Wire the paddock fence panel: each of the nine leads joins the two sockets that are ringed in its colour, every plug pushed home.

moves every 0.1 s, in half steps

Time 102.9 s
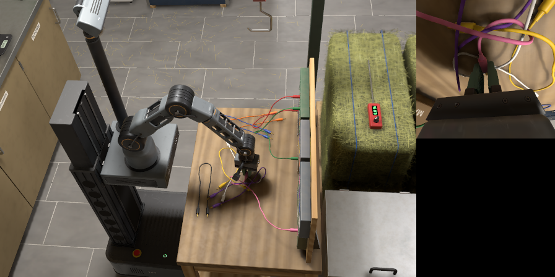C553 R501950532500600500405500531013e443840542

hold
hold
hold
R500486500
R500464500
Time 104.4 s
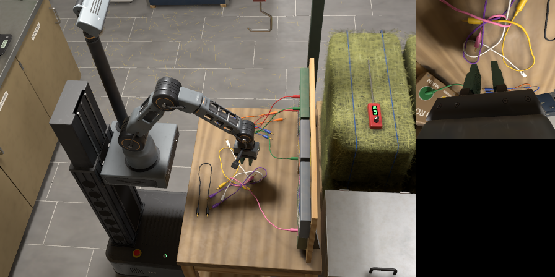C553 R501929532500600500405500531024e433831544

R501470496497496497503
R503442487490488494500
R505440470479476490500
R508460455468464487500
R515478441463458482500
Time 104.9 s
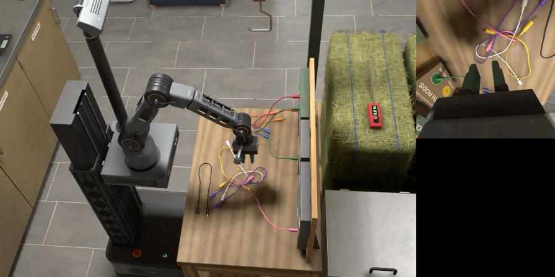C553 R502918524510598483401512510027e426826545

R517490432461456482500
R522500419461456482500
R527502405461454482500
R528502401463454484500
R530504401468452485500
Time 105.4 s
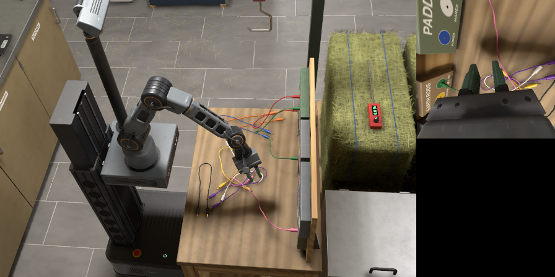C553 R509917501537584460410522463027e425826541

R531508403472448484500
R528508409478448485500
R520506436485462487500
R513500458491478490500
R508500473494486493500
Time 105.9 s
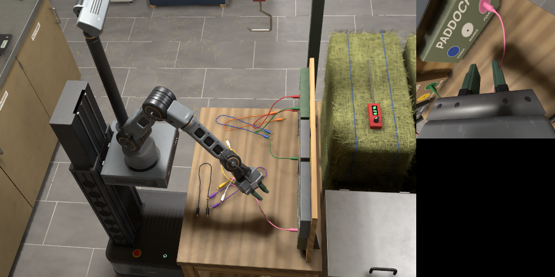C553 R514918483559573464431522431027e427829531

R507500476495488495500
R507502476495488495500
R508500473494488493500
R508500473494488491500
R511506460489480488500
